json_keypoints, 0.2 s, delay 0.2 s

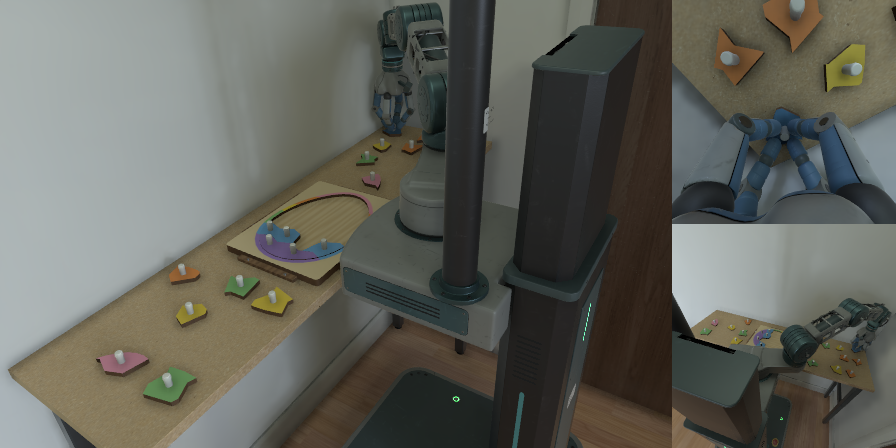R 479 -541 833, 1 0 -100, 98 20 1, 18, tips 0 -18 157, 20 0 157, 0 19 158, -19 0 157. Base. Camera -339 800 1454, 53 -67 -52, -81 -58 -8
{"arm": {"points": [478.2, -541.7, 953.5, 460.4, -545.3, 833.3, 497.9, -537.7, 833.6], "thumb": [0.0, -18.3, 157.3], "index": [19.6, 0.0, 157.2], "middle": [0.0, 19.0, 157.9], "ring": [-18.5, 0.0, 157.5]}, "base": [0.0, 0.0, 0.000]}

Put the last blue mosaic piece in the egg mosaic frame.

{"arm": {"points": [479.5, -540.4, 951.3, 470.1, -542.3, 831.3, 489.7, -538.3, 831.3], "thumb": [0.0, -13.1, 157.2], "index": [11.9, 0.0, 157.6], "middle": [0.0, 12.3, 158.1], "ring": [-10.0, 0.0, 157.7]}}
